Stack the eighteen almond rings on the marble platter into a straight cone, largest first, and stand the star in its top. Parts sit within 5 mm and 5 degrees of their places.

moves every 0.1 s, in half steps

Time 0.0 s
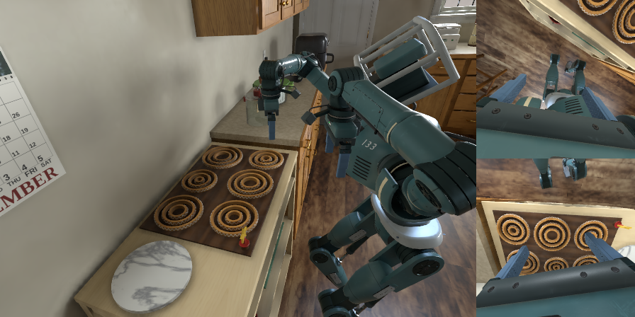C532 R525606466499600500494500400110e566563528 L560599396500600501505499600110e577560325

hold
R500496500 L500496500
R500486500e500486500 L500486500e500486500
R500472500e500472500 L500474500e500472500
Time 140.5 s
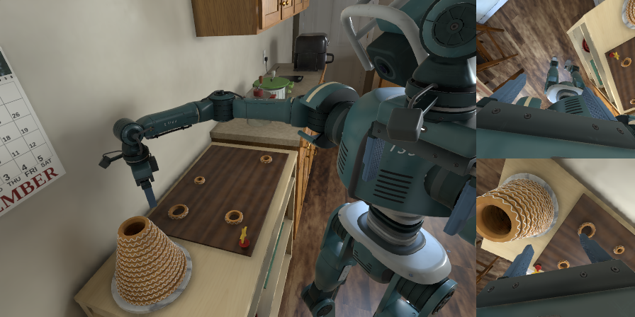C532 R427624404500600500455500589090e485574451 L555563317500600501456499590110e604523262

R507580574500488500500e521518553
R507580572500488500500e522524547
R507580572500490500500e523528544
R507578572500490500500
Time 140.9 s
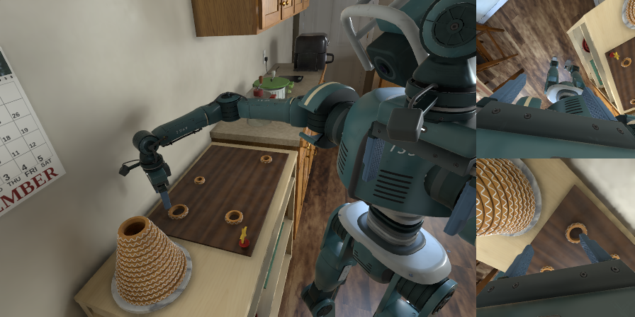C532 R428641420500600500447500585090e490579462 L555563317500600501456499590110e604523262

R507580572500490500500
R507578572500492500500
R506576562500496500500
R505572545500496500500
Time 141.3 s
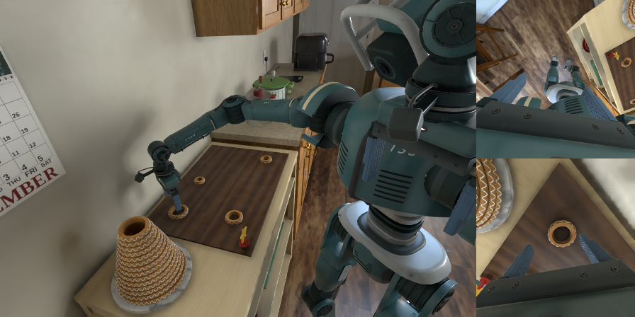C532 R430658435500600500443500582090e494584468 L555563317500600501456499590110e604523262

R502554523
R502536507
R500520500
R500510500
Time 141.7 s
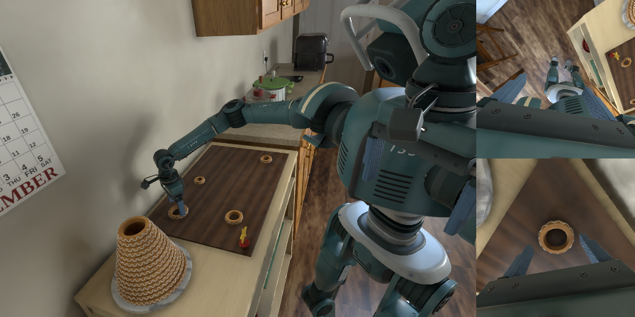C532 R430667438500600500441500581090e494587467 L555563317500600501456499590110e604523262

hold
hold
hold
R501506502
R501514504
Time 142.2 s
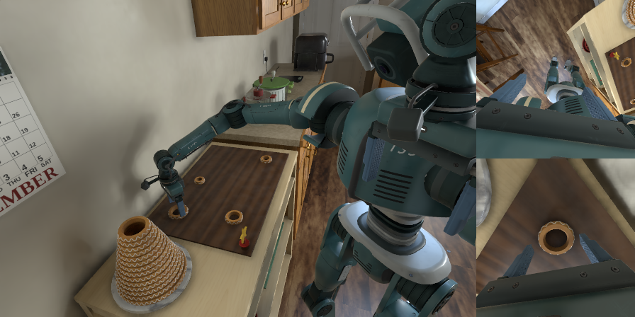C532 R430668438500600500441500581090e494587467 L555563317500600501456499590110e604523262

R501518502
R500520500
R500518500
R500514500
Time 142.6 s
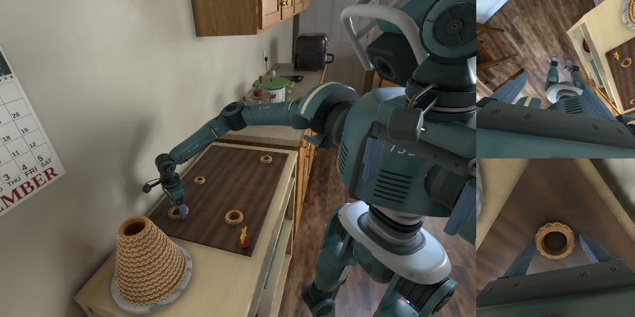C532 R430672438500600500442500581090e494589466 L555563317500600501456499590110e604523262

R500510500
R500506500
hold
hold
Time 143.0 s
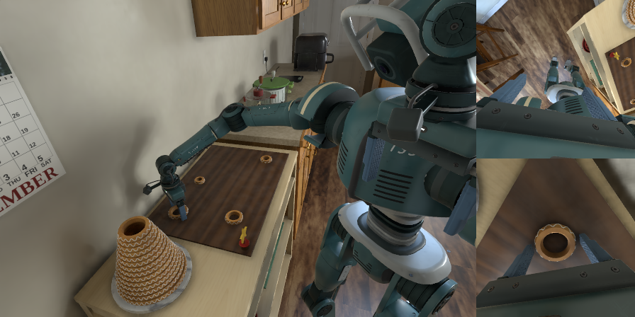C532 R430673438500600500442500581090e494590466 L555563317500600501456499590110e604523262

R500500500502500501479
hold
hold
hold
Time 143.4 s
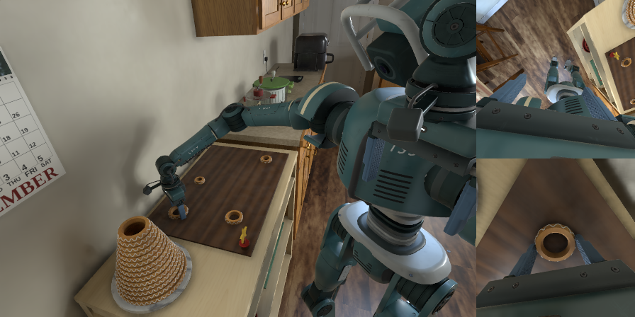C532 R430673438500600501442499581074e494590465 L555563317500600501456499590110e604523262

hold
hold
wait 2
R500484500
R501466498
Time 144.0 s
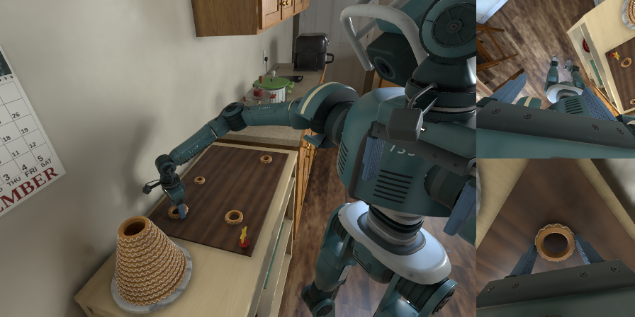C532 R430671438500600501442499581073e494589466 L555563317500600501456499590110e604523262

R498440485
R497422466498500499500
R493416448
R492418436
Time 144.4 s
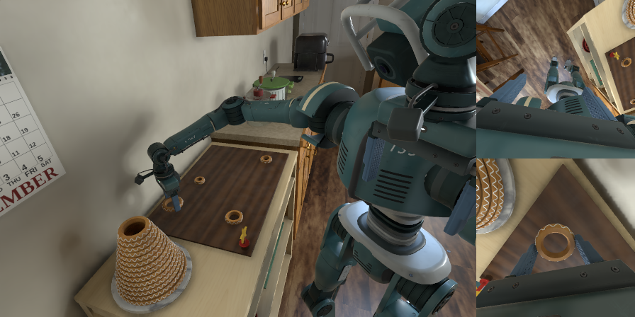C532 R429655430500600500442500581073e494584467 L555563317500600501456499590110e604523262

R493420428
R493422426e476470465
R493422428
R492422430
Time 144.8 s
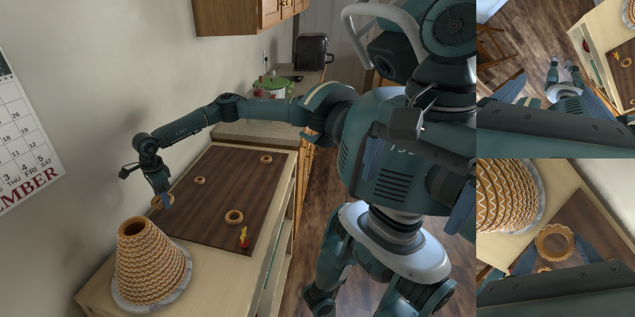C532 R428638414500600500442500581073e489578460 L555563317500600501456499590110e604523262

R492422430
R491422427
R491424425
R492430421
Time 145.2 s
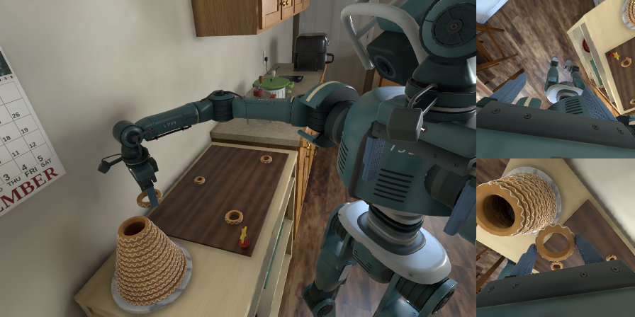C532 R426621398500600500442500581073e484572448 L555563317500600501456499590110e604523262

R491452411
R489476402
R489494404
R489502416
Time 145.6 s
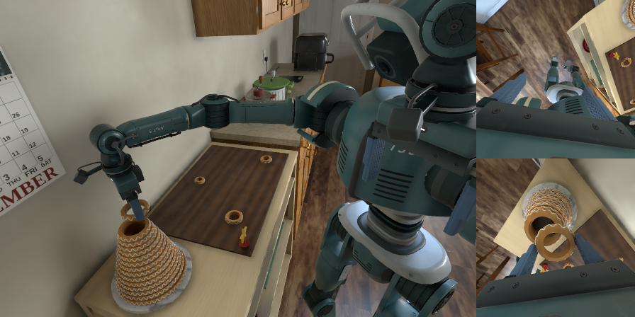C532 R424616378501600500442500581073e480569429 L555563317500600501456499590110e604523262

R494512447
R497518474
R498516493
hold
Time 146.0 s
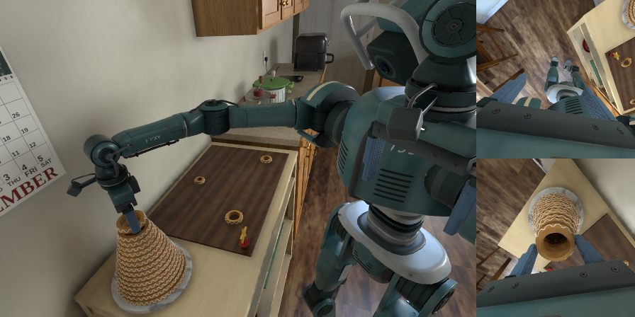C532 R423619373500600500442500581073e480570421 L555563317500600501456499590110e604523262

R500502500
hold
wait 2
R500506500
R502514501
